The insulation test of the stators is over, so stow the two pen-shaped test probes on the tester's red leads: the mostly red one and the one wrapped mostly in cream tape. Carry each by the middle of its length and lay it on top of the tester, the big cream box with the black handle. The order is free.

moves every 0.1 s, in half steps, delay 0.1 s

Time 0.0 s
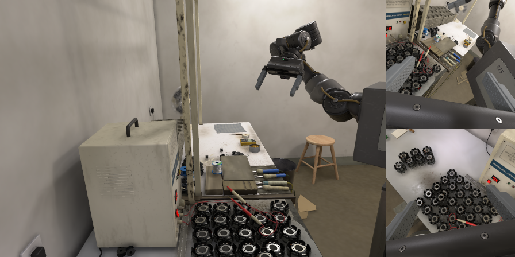C518 R565540472449569449422488561110e604508568 L621537385468532589589477540110e692556312

hold
R500496500 L500496500
R500486500e500486500 L500486500e500486500
R500470500e500470500 L500472500e500470500
R500458500e500458500 L503458501e500458500
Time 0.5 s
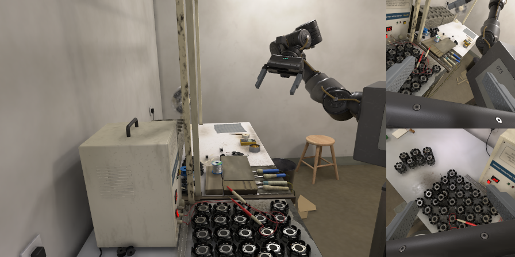C518 R565537472449569449422488561110e604507568 L621535385468532589589477540110e692554312

R503450501e504454499 L503450501e498452501
R503450501e504454499 L500448500e498452501
R500454500e502458499 L500454500e498454501
R500460500e500460500 L500460500e500460500
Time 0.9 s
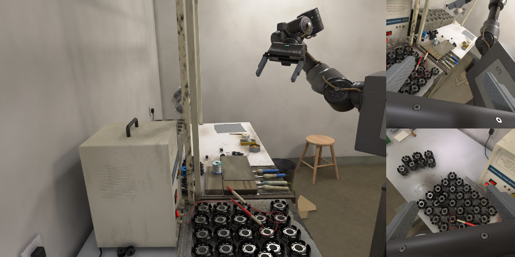C518 R565527472449569449422488562110e605497568 L621524385468532589589477540110e692544312

R500460500e500458500 L500460500e500460500
R500460500e498458501 L500460500e500458500
R500458500e498458501 L500458500e500458500
R500456500e500458500 L500456500e500456500
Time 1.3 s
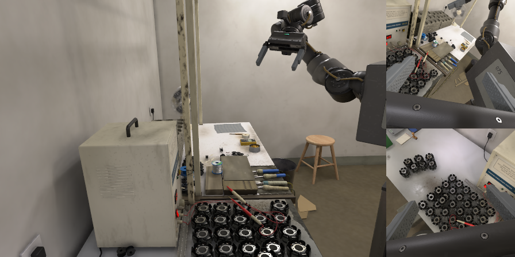C518 R565518472449569449422488561110e605488568 L621515385468532589589477540110e692535312

R500458500e500458500 L500458500e500458500
R500462500e498460501 L500462500e500460500
R500468500e496462501 L500468500e502466499
R500480500e494472502 L500480500e502476499
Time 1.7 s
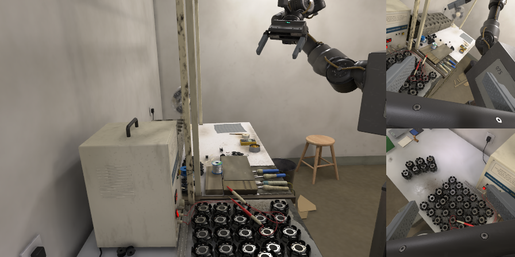C518 R565509472449569449422488561110e605479568 L621506385468532589589477540110e692526312

Re496490501
R500498500
hold
hold
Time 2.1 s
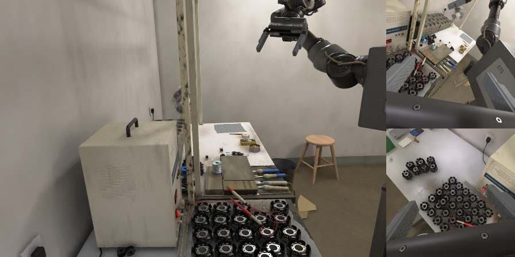C518 R565507472449569449422488561110e604476569 L621505385468532589589477540110e692523312

hold
R491506504500506496500
R478516509500512489497
R465528514500518485500
R455540517502522482500
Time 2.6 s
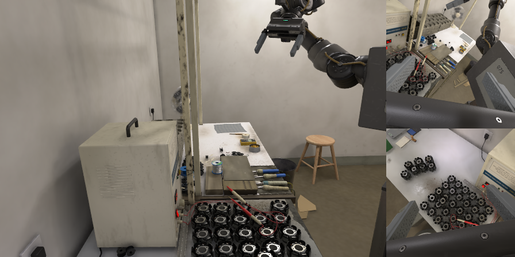C518 R563509473450571451424491565110e603475568 L621504385468532589589477540110e692523312

R449554524503528481493
R447566529502530482491
R450578532500532485500
R452584536501532487496e474512493
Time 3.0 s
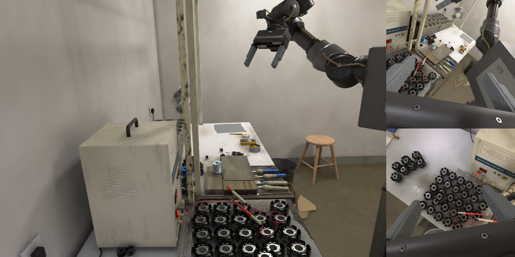C518 R552520478452579462438500578098e597476565 L621505385468532589589477540110e692523312

R455590539503530490500e476514494
R461590537502528493497e470526499
R467590537500528496500e474522499 L502498499
R468594538499528498496e472528500
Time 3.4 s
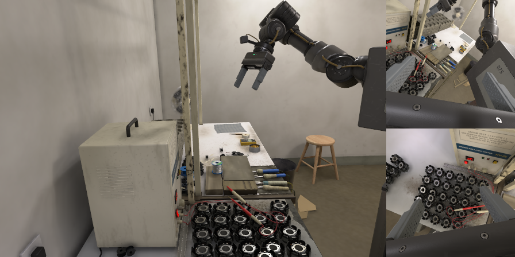C518 R542540486451583473457504590091e590481564 L621504385468532589589477540110e692523312

R471594537498526501500e467542504
R476596537499524503497e470536501
R480596538497522503500e475542501
R487594537496524506497
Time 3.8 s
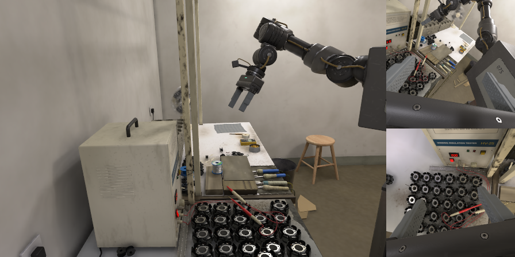C518 R536561495447583483476505597084e583489564 L621504385468532589589477540110e692523312

R490594536495524508500
R493594537495524510496
R499596537494524513500
R506596536493526516497
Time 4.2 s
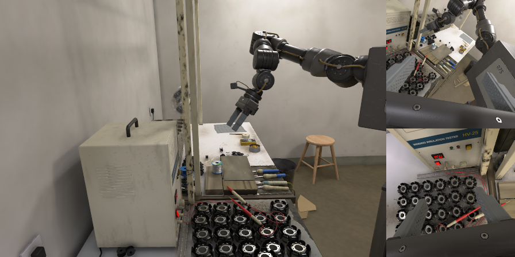C518 R533582503440580490493508599077e578503566 L621504385468532589589477540110e692523312

R510592537494528517500
R513582534495528515500
R511550522497518510500e481536490
R506518509e487500490
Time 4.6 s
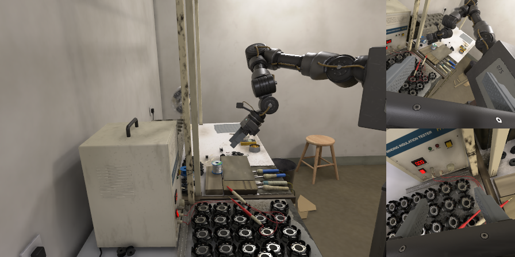C518 R535602510431572499512513598074e573517566 L621504385468532589589477540110e692523312

Re492476490 L502500499
Re494470490
R500498500e493466488
R500500500500500500500e491466482
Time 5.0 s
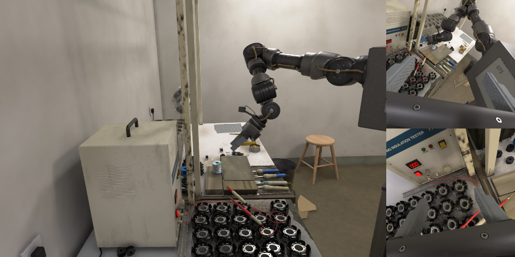C518 R535604511429571501515513598074e571515564 L621504385468532589589477540110e692523312

Re488470481
Re490470480
Re493470481
Re489470477
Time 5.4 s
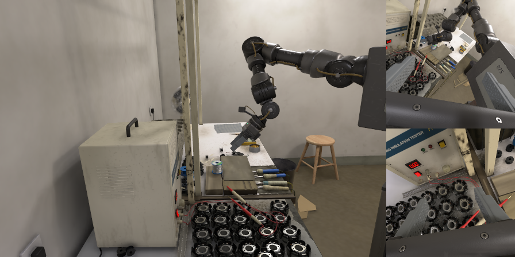C518 R535604512429571501515513598074e569508559 L621504385468532589589477540110e692523312

Re488472475
R503506501498502501496e486492480
R509534512498516507500e481544490
R515556522498526511493e477590502
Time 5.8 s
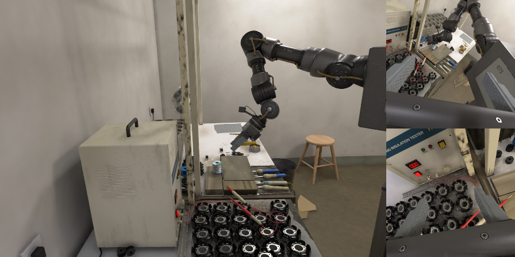C518 R536605511429570502515513598074e566503554 L621504385468532589589477540110e692523312

R518556523497528510500e484590504
R515544518499526509500e505590524
R517540517500524506497e540608558
R518540519502528506500e581644582
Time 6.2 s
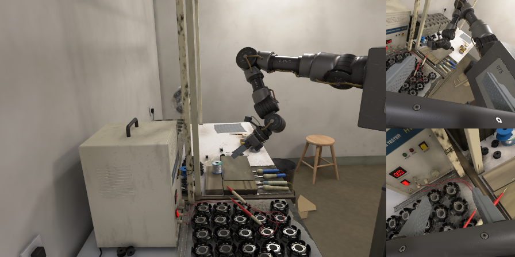C518 R539616516426565515533516593067e563522556 L620504385468532589589477540110e692523312

R518544519501532504497e598662569
R517548515501534502500
R513550516502534499497
R509550512501536497500
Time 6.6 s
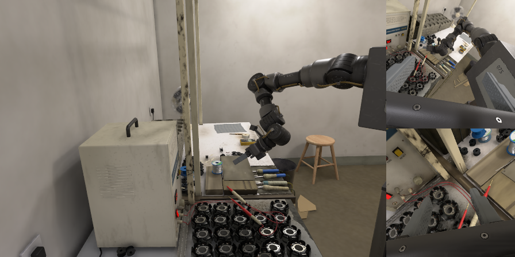C518 R543626520430563533553516583061e582553570 L621504385468532589589477540110e692523312

R509548512502536495497
R507544512503534492500
R506544515503534492500
R502542516501534491500
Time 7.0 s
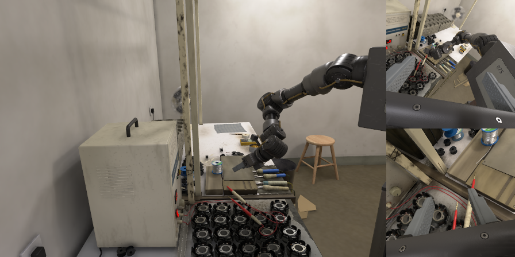C518 R544636523444565552574512566055e593576566 L621504385468532589589477540110e692523312

R499538513500534489497
R500532511499530487500
R501524508500524489500
R502518506501516491500
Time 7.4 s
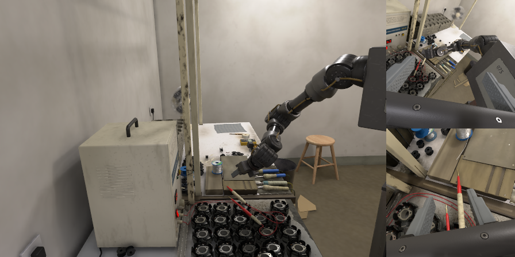C518 R545645526464568564589504546052e600591558 L621504385468532589589477540110e692523312

R501512504502510495500
R501506502501506497500
hold
hold
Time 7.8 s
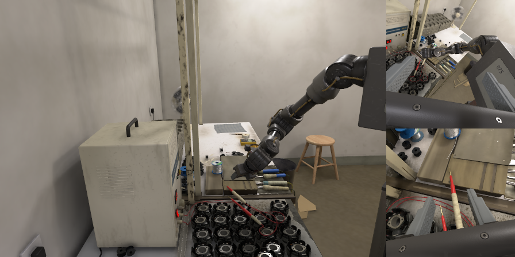C518 R545648527473569567593500537052e601595554 L621504385468532589589477540110e692523312

hold
R498514507501500502484
R495532515
R491550521503500501500
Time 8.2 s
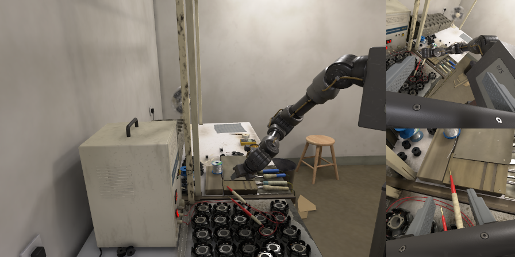C518 R545649528473569567593500537052e601596554 L621504385468532589589477540110e692523312

R488562524504500500500
R489566526505500502500
R491564525
R492554518
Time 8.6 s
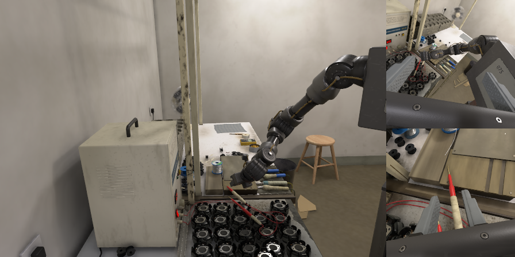C518 R542661533473566570593500536036e601597552 L621504385468532589589477540110e692523312

R497544510500498500500
R498530505
R499520503
R499510503
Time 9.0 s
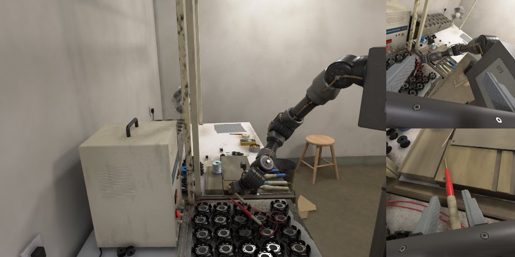C518 R541671536472566570593500537036e601599550 L621504385468532589589477540110e692523312

hold
hold
R502500499500500500464
hold
hold
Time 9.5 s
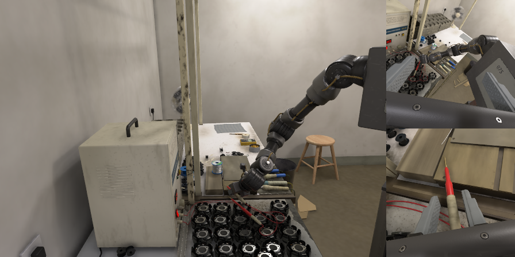C518 R541673536472566570593500537036e601599549 L621504385468532589589477540110e692523312

hold
hold
hold
R500496500
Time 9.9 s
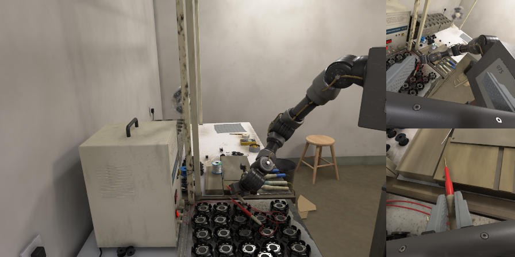C518 R541673536472566570593500537013e601599549 L621504385468532589589477540110e692523312

R500486500
R500472500
R501454497498498501500
R502440495497496499500
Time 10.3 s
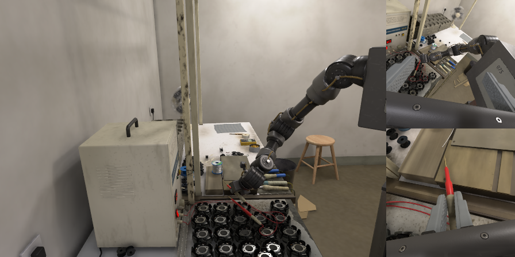C518 R541670536472566570593500537013e601598551 L621504385468532589589477540110e692523312

R502436495497494497500
R502438493497492497500
R502450493497494499500
R500464496497496499500
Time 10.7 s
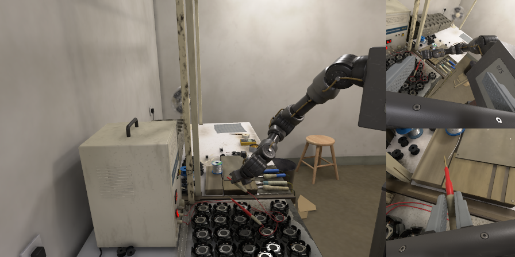C518 R542656535470569566591500541013e604595556 L621504385468532589589477540110e692523312

R501482497
hold
R500500500
hold
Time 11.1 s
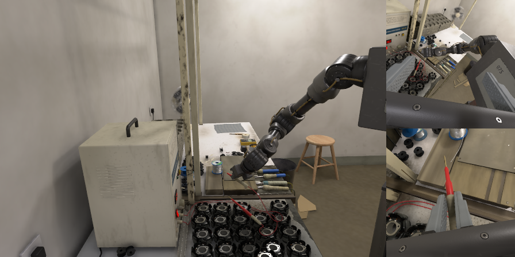C518 R542652534469570565590500543013e605594558 L621504385468532589589477540110e692523312

R499496498500498500500
R494480490500492500500
R486462480497486499500
R479440469497478499500e488486509
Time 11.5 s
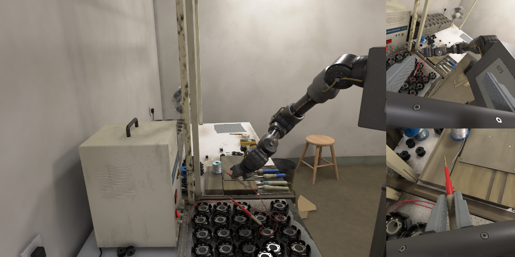C518 R541650533468569564589500545013e605594558 L621504385468532589589477540110e692523312

R474426461498472501500
R469414454498466501500
R470412450497466503500
R471410447498468505500
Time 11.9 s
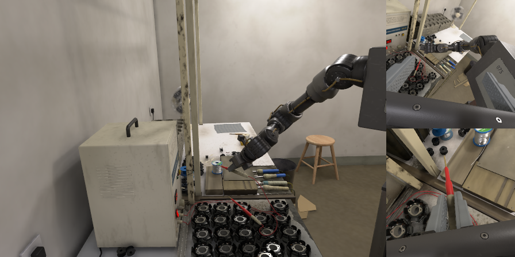C518 R536635525456571555578500563013e602591559 L621504385468532589589477540110e692523312

R470408445498468507500
R469408443497468510500
R469410443498468511500
R466410447498472511500e467496481
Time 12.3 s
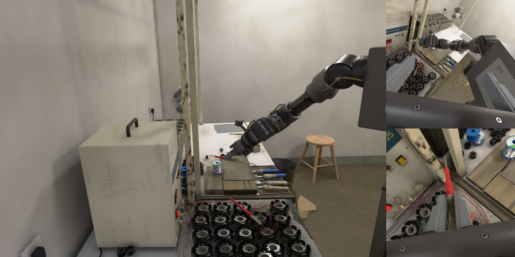C518 R529615513441569541560505580013e599591557 L621504385468532589589477540110e692523312

R463408450501474513500e462496474
R458408454501478514500e457498467
R454410458501480514500e454498464
R447410463503482512500e449494458
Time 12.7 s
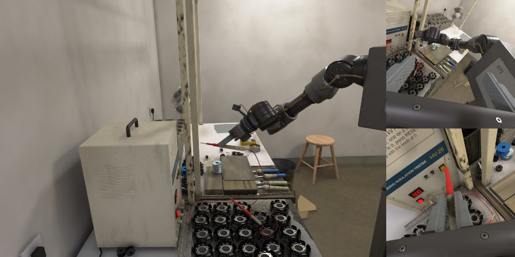C518 R521595502428563528543510590013e591591551 L621504385468532589589477540110e692523312

R444410466503486512500e447492452
R442414467503488512500
R439416466504488509500
R438420466504490505500
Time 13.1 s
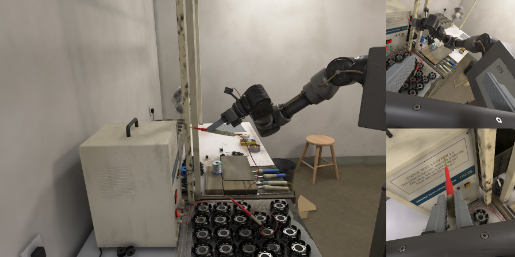C518 R509576494420556520532511594013e579589541 L621504385468532589589477540110e692523312

R435424465503492501500
R428428464504492499500
R426432464503492497500
R426436464502492495500
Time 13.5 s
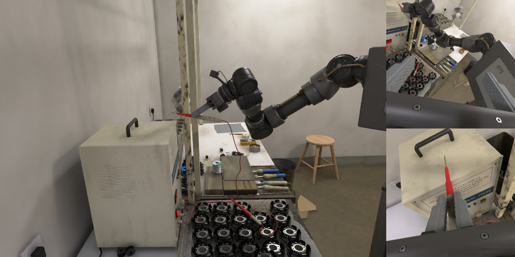C518 R494559487418555517525508596013e566585523 L621504385468532589589477540110e692523312

R424438465503492492500
R422440466503492492500
R422444466503492492500
R418448466503492492500
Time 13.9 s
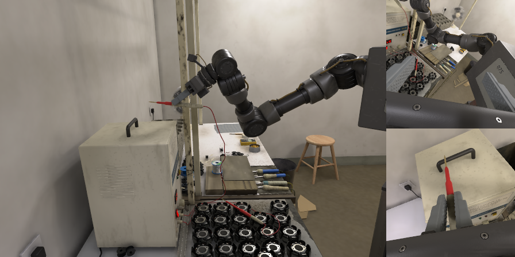C518 R478545479421560514520505598013e554574506 L621504385468532589589477540110e692523312

R413454465503492492500
R409472465502492495500
R407494465501490497500
R418534472501492497500
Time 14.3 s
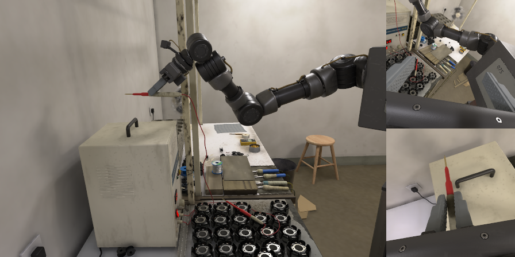C518 R459536472424564511515501599013e547557493 L621504385468532589589477540110e692523312

R435568482
R453590488500498500500
R466600494500498500500
R478600498
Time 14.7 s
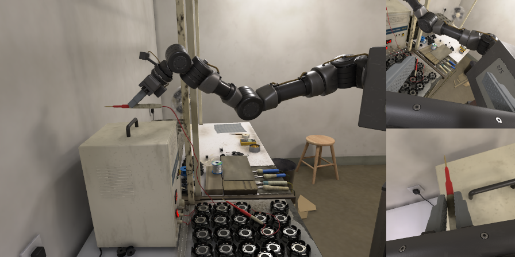C518 R444547467425566508511500599013e546553488 L621504385468532589589477540110e692523312

R486594501
R490574502
R494556500
R498538501
